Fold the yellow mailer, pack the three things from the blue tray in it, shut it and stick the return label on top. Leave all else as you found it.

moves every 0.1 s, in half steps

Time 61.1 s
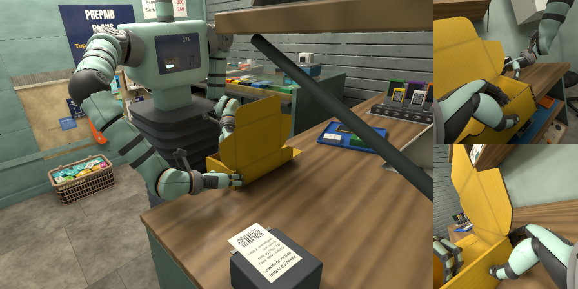C526 R503602411540542582591496458048t513510604i518571605m503570605e423529400 L497602439467588464460521589022t515479604i517447603m503440604e492588544

Rm500498500 L486514501530494511500t498510500i500485501e508496465
L484518510526496509500t499505500i501488500e511498478
Rt501507499i500495500m500497500 L487524510518496507500t500501500e522500489
R499496502i500496500 L493526505509498505500e533502498
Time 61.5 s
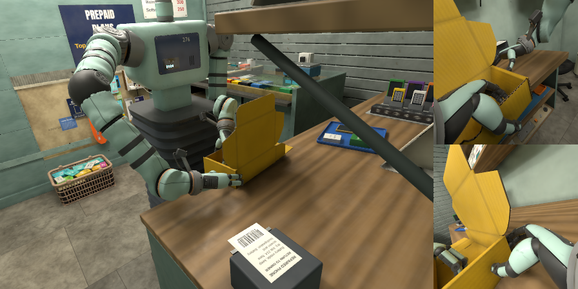C526 R502602412539542582591496459042t512515605i518570605m504568605e423529400 L494606440462591482455499589044t513489605i518431605m503434605e494588539

R493496489t501501500i500498500m500499500 L499516502e524502499
R483498473t500497500 Lt500499500i500499500
R461496466493498499500t500493501 Lt500495499i500502500
R444494467484496497500e471478492 Lt500491499i500506500m499501501
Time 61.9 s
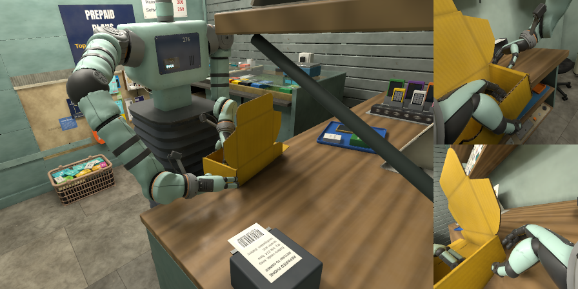C526 R498602407539543581591495459040t513515604i518567605m504567605e421528400 L494608440461590483455498589044t513488604i518429605m505434604e497588539

R453492485474492497500m500501500e472474490 L497510503t500487498i500509500m499503501
R471490504468490497500 L497510503m499502501
R481488513467488496500 Lt500494499m499504501
R485488516467488496500 Lt500498500i500501500m499503501
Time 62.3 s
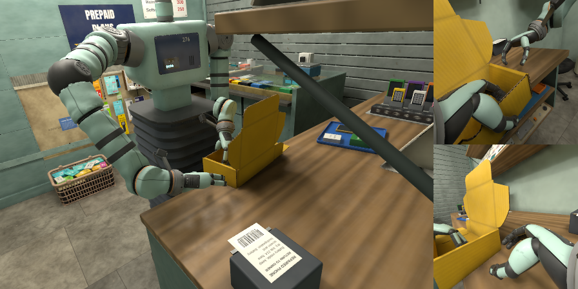C526 R490601406535560572593484468044t513511605i518567605m504568605e414522398 L494608440462591482454498589032t513480603i518438605m504434604e497588540

R487490515467488496500 Lt500500501i500498500
R489490517466488498500 Lt499501500i500497500m499502501
R488490518466488498500 Lt499502500
R488488518467488496500 Li500496500
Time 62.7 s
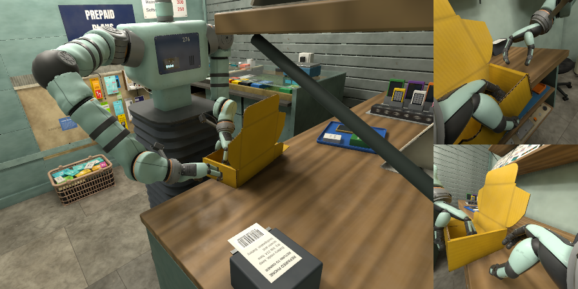C526 R487600409531576557595475482044t513511605i518567605m504568605e407517397 L494608440462591482454498589034t513482604i518437605m504434604e497588540

R488490518467488496500 Lt500501501
R490490518467488496500 Lt500501501i500496501m499501502
R492488516467488496500
R495488516467488496500
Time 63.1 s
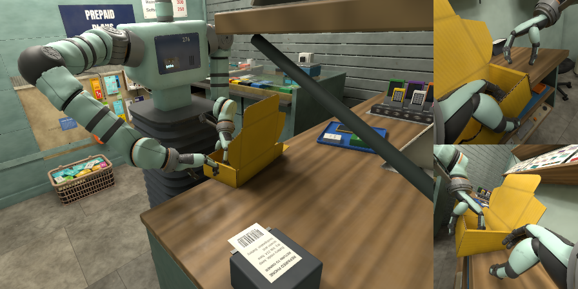C526 R484598412529588538595469498044t513511605i518567605m504568605e401515398 L494608440462591482454498589037t513485605i517436605m504434604e497588539

R497486516467488496500
R500486516466490498500
R504484514466490498500
R507484514467488496500
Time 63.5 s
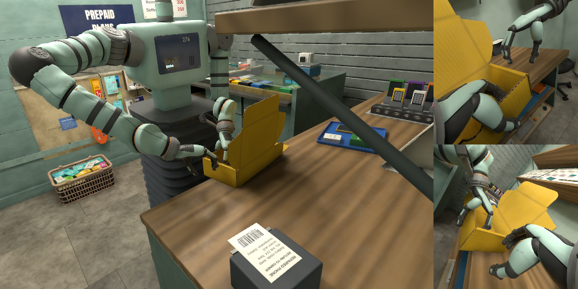C526 R484596414529594518594468512044t513511605i518567605m504568605e395515399 L494608440462591482454498589038t513485605i517435605m504434604e497588540

R510482513467488496500
R512482510467488496500
R514482511465488495500
R514482511465490495500
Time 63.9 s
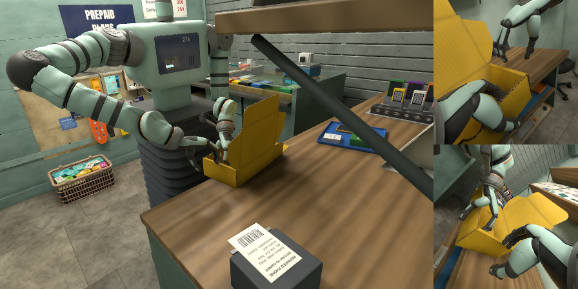C526 R487592416532595493591472531044t513511605i518567605m504568605e392518400 L494608440462591482454498589038t513485605i517435605m504434604e497588540

R514482511467490496500
R514484511467488496500 Lt499500500
R516486508467488496500
R516488508467490496500
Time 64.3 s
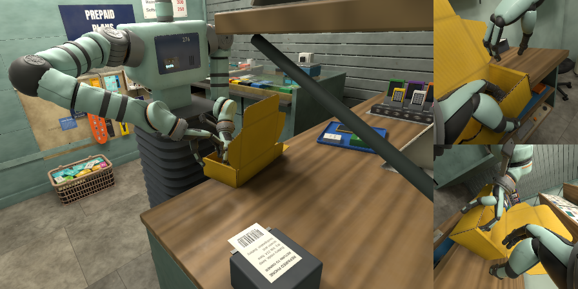C526 R490589418536589472587479546044t513511605i518567605m504568605e393520400 L494608440462591482454498589038t513485605i517435605m504434604e497588540

R518492507465490495500
R522498505465488495500
R527504502467488496500
R528516497467490496500
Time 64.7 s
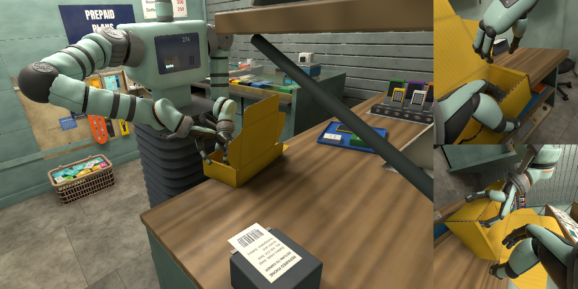C526 R494588418542579455582488556044t513511605i518567605m504568605e397525399 L494608440462591482454498589038t512485605i517435605m504434604e497588539

R529538493468492497500
R529556490476492498500
R522564492486496499500
R511558493
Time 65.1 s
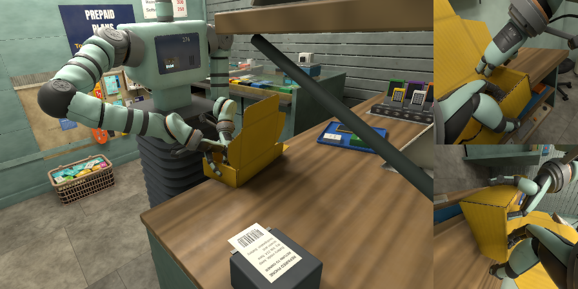C526 R501600415546567442578500562044t513511605i518567605m504568605e403536402 L494608440462591482454498589038t512485605i517435605m504434604e497588539

R503534497500500500500
hold
hold
hold
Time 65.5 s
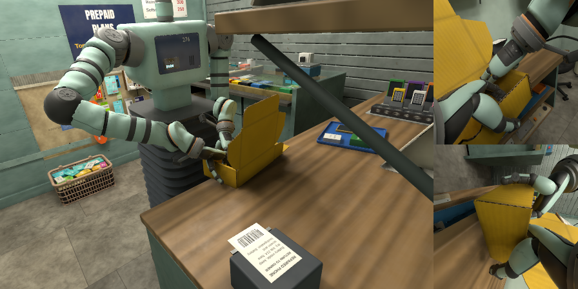C526 R502604415547567442578500562045t513511605i517569605m504568605e403540403 L494608440462591482454498589039t512485605i517433606m504434604e497588539

R502498501500490500500t500505500i501500500m500494500
R505498504500480500500m500490500
R503498505500478500500t500505500m500495500
R503496505500480500500t500505500m500501500
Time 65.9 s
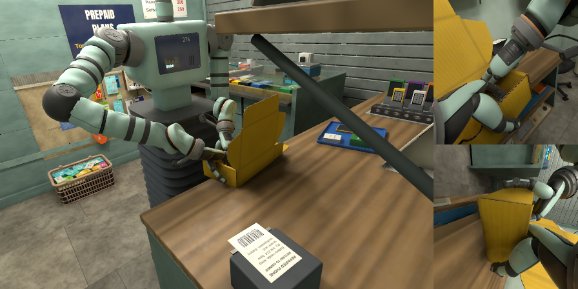C526 R503604416554567449569500572037t513516605i518569605m503562605e404537402 L494608440462591482454498589039t512485605i517434606m504434604e497588539

R502496501500488500500t500505500
Rt500505500i499500500
R500498500t500505500
R498498499t500505500
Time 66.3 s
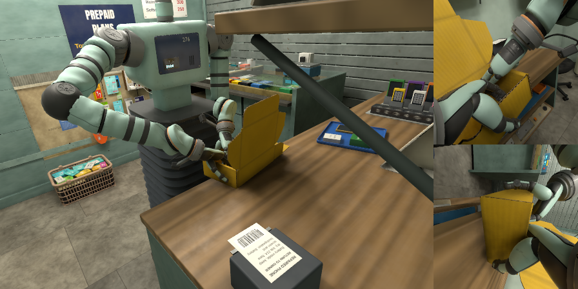C526 R503604416556567451566500575033t513521605i518569605m503565605e404536402 L494608440462591482454498589039t512485605i517434606m504434604e497588540

R498496499t500505500
Rt500505500
R500498500t500505500
R498498499t500505500
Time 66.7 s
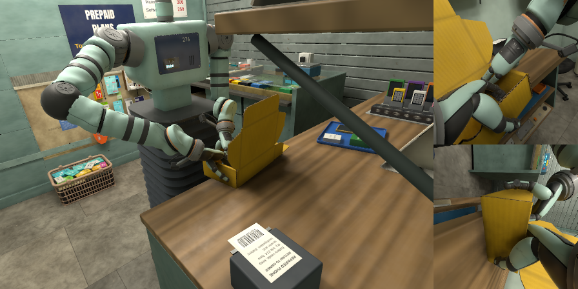C526 R502604415556567451566499575028t513527605i517569605m503565605e404536402 L494608440462591482454498589039t512485605i517434606m504434604e497588540

Rt500505500
Rt499505500
Rt500505498i500497500m500498500
Rt501516493i500489499m500494498
Rt503526487i500481497m500490497
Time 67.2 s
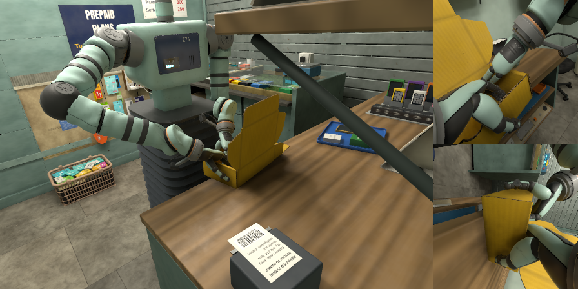C526 R502604415556567451567499575023t513530605i517568605m503564605e403536402 L494608440462591482454498589039t512485605i517434606m504434604e497588540

Rt503528485i500480496m500490497
Rt503528486m500491498
hold
hold
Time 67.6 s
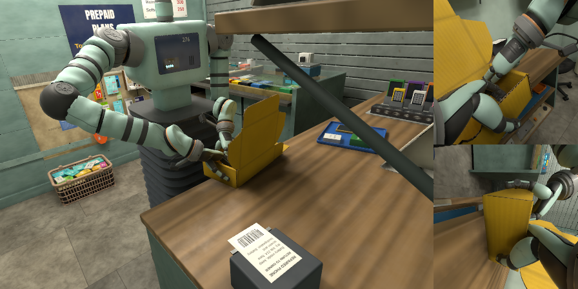C526 R502604415556567451567499575016t513532604i518563605m503560604e403536402 L494608440462591482454498589039t512486605i517433606m504434604e497588540

hold
hold
hold
R503494505
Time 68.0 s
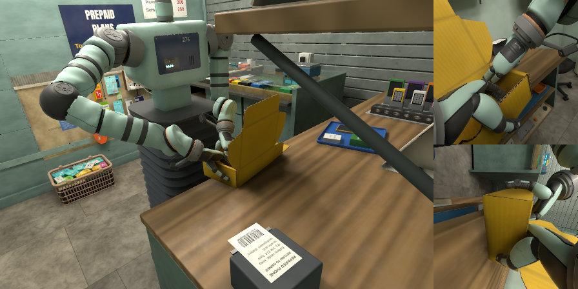C526 R502604415556567451567499575016t513533604i518563605m503559604e403536402 L494608440462591482454498589039t512486605i517433606m504434604e497588540

R503492505
hold
hold
hold
